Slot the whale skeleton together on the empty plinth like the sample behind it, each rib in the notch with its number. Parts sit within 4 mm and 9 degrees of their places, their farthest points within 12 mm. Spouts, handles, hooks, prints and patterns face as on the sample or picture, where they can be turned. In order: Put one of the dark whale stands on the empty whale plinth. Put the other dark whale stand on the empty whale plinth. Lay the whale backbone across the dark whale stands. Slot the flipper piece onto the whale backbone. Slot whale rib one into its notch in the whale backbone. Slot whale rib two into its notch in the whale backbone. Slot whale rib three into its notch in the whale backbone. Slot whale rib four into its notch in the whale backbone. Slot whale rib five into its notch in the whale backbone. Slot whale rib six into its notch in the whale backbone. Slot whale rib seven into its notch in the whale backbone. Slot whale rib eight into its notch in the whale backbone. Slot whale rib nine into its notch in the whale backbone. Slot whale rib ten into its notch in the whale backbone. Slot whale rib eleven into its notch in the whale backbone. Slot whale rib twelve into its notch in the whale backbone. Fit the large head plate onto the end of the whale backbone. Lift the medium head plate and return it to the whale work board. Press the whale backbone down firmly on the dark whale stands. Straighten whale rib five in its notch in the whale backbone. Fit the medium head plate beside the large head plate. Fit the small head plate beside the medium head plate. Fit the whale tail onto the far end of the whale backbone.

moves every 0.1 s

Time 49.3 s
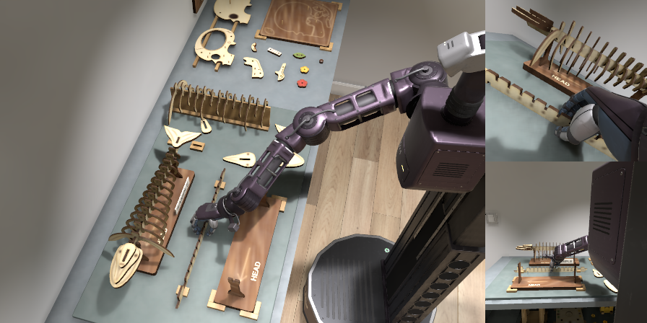C554 R466813411483596478405490529018t512524605i520555605m505555605r492534555l482533550e542745455

Ri500495500m500495500
Rt500505500i500495500m500495500
Rt500505500i500495500m500495500
Rt500505500i500495500m500495500
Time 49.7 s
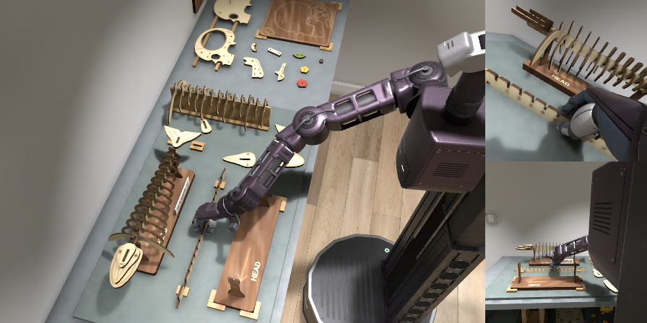C554 R466813411483596478405490529004t512531605i520548606m505548606r492534555l482533550e542745455

Rt500502500i500494500m500494500
R501498499t502514494i498493497m500493496r500500499l500500499
R502494499t504528485i497487493m499487492r500500497l500500498e500501505
R502487499t506538475i495482489m498483487l501500498e499499510
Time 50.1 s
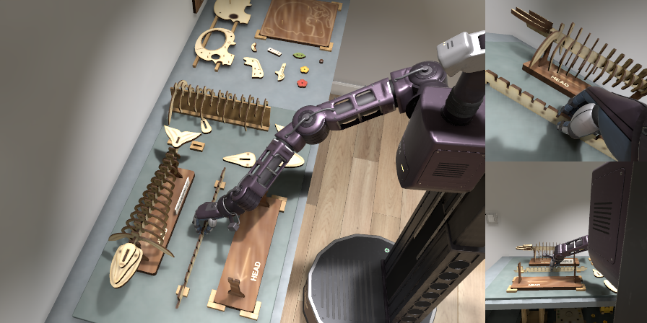C554 R466812411483596478405490529000t513534604i520546605m506546605r492534554l482533549e542745456

R504479499t506536477l501500498e496495515
R505472498t505535478i495481490m498482488r500500498l501501498e495492517
R508462497r500500498
R512454496r500500498l500500498
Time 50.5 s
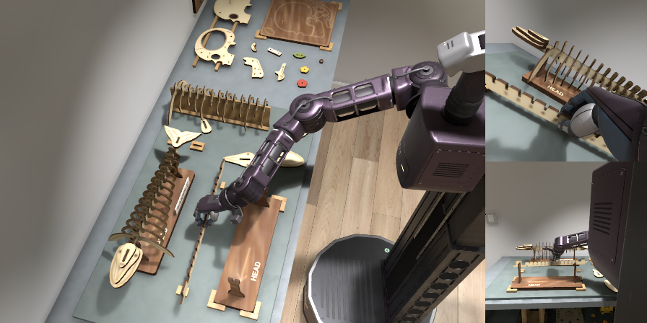C554 R469799410483596478405489529000t512534604i520546605m505547605r492534551l483534547e540741463

R516450495
R520451493t507534479m499481489r500500498l500500498e492472515
R527458490e493471511
R533468487e496478508
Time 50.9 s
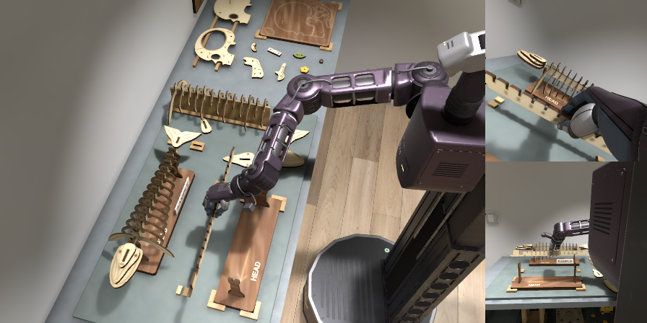C554 R478780407482596478405489529000t512534604i519546605m505547605r492534549l482533545e538731471

R538481485r500501498l500501498e497482503
R541492485e497482498
R541500485e496478491
R539503486e497480489
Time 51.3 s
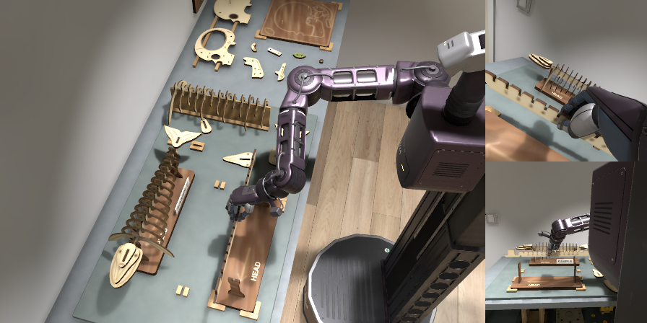C554 R494777401482596478405489529000t512534604i519546605m505547605r492535548l482534543e536723470

R530504489r499501499l500501500e498483488
R520503493e498484489
R510502496e499490493
R504500498e500497498
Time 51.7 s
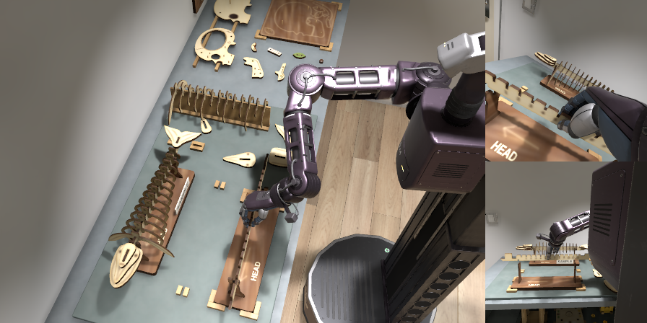C554 R501778399483596478405489529000t512534604i519546605m505547605r491536547l482535543e535717466

Re500499499
hold
hold
hold
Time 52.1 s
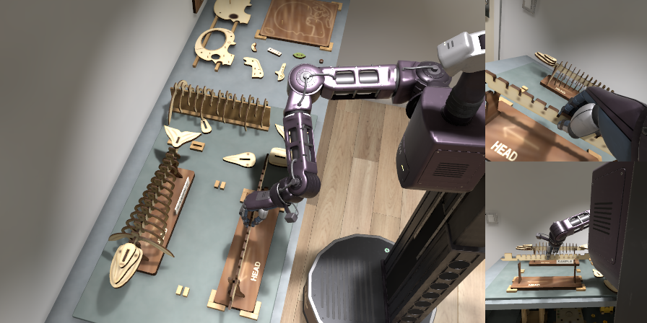C554 R501778399483596478405490529000t512534604i519546605m505547605r491536547l482535543e535717466

hold
R502504499499502500500e500501497
R502509499499504500500e500501494
R502509499e500500493
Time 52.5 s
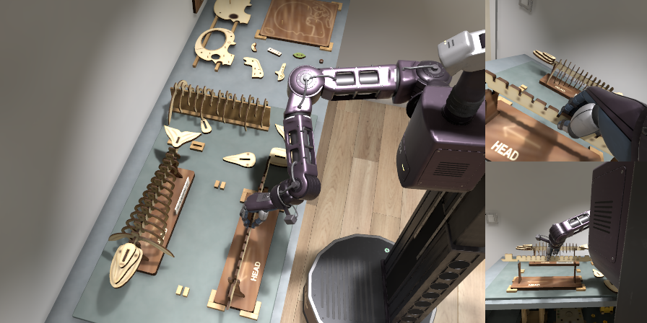C554 R501780399482596478406490532000t512534604i519546605m505547605r491536547l482535543e535717465

R501507499e500498495
R501506499e499495494
R501505499e500495495
R501505500e500499498
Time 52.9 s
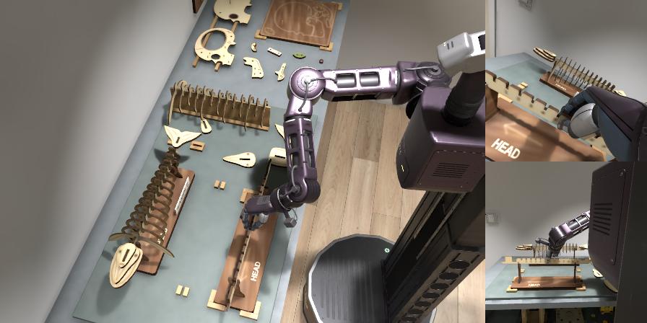C554 R501783399482596478406490532000t512534604i519546605m505547605r491536547l482535543e535716463

R500504500e500501497
R501507499
R501505499
hold
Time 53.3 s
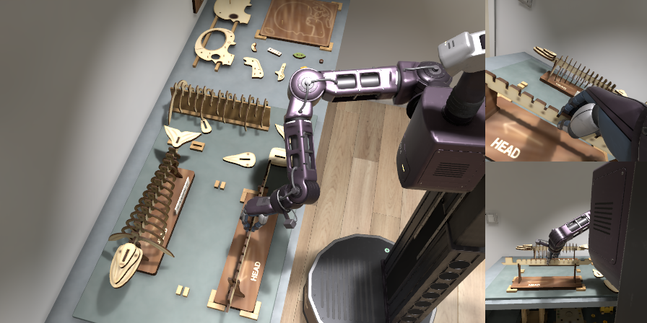C554 R501785399482596478406490532000t512534604i519546605m505547605r491536547l482535543e535717462

hold
hold
R501504499m498481488r500501500
R501507499499500500500
R501508499
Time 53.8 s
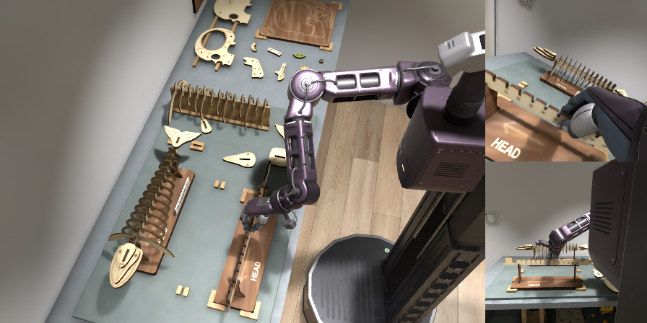C554 R501785399481596477406489532000t512534604i520546605m506547605r491536547l482535543e535717462

R501508500
R500508499
R500509498501500499500e501511500
R500510498502500500500e501514499
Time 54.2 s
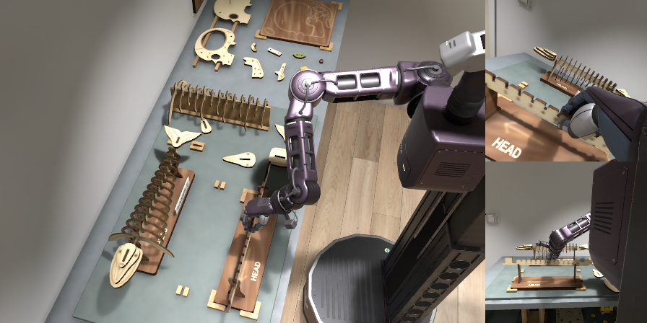C554 R501786398481595477406489532000t512534604i520546605m506547605r491536547l482535543e536719463

R500510499502500501500e501514499
R501511499502500502500e501514498
R501511499502500502500e502516499
R500513499502500502500
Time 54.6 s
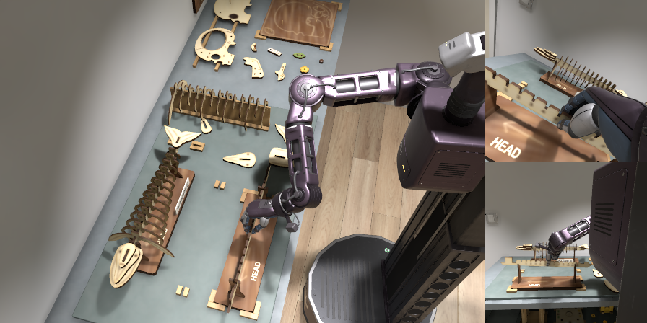C554 R501787398478595479406485532000t512534604i520546605m506547605r491536547l482535543e536723462

R500513500502500502500t506535478i496481491m498482489
R499514500
R499513500
R499513500
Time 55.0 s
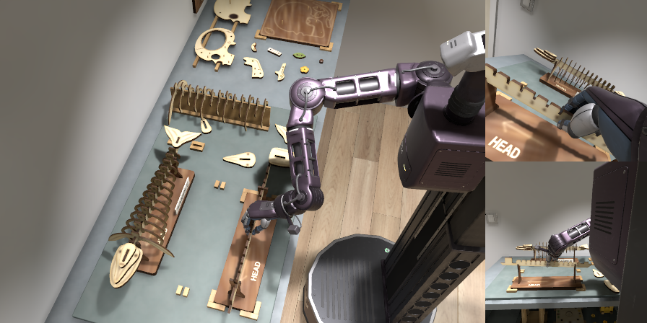C554 R502788398475595480407482531000t513535604i520546605m505547605r491536547l482535543e536725462

hold
hold
R498509500500501497500
R498506500499501496500
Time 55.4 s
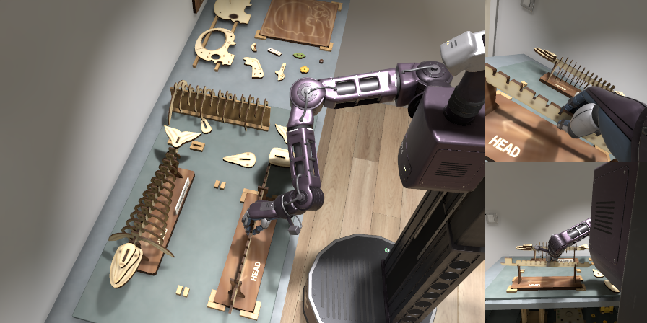C554 R502788398476595481407483531000t513535604i520546605m505547605r491537547l482535543e536725462

R497503500499501496500e500498502
R498500500499500496500
R497500500
R498500500500501499500
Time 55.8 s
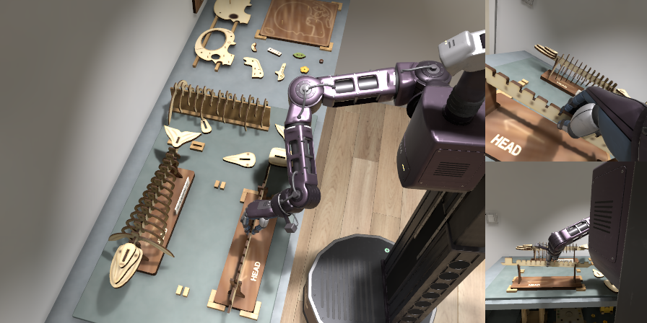C554 R501788398481596479406488532000t513534604i520546605m505547605r491536547l482535543e536724463

R498500500500502500500
R499500500500502500500
hold
hold
